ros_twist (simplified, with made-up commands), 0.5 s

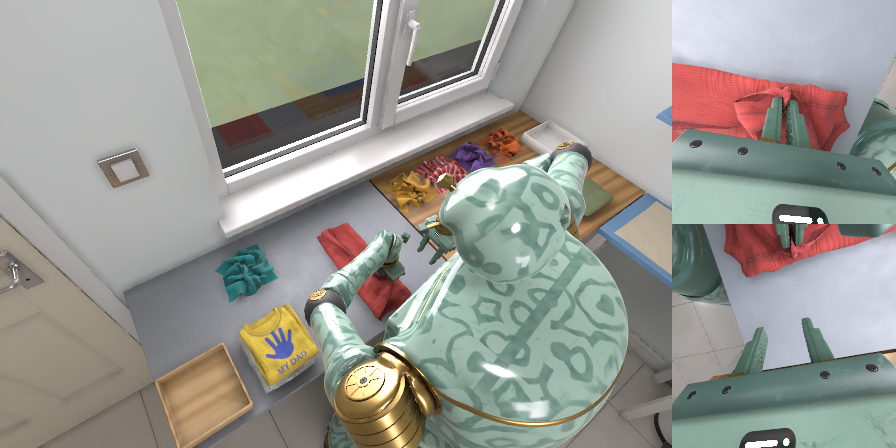R 257 -298 99, 4 24 -97, 99 -17 0, 45. L 310 -187 34, -5 -23 -97, -98 18 0, 7. Base. Camera 36 374 1049, 42 -45 -79, -69 -72 5

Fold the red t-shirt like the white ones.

right_twist: {linear: {x: 0.000, y: 0.000, z: 0.000}, angular: {x: 0.00, y: 0.00, z: 0.00}}
right_gripper: {position: 0.045}
left_twist: {linear: {x: 0.001, y: 0.000, z: 0.001}, angular: {x: 0.00, y: 0.00, z: 0.00}}
left_gripper: {position: 0.002}
cmd_vel: {linear: {x: 0.000, y: 0.000}, angular: {z: 0.000}}
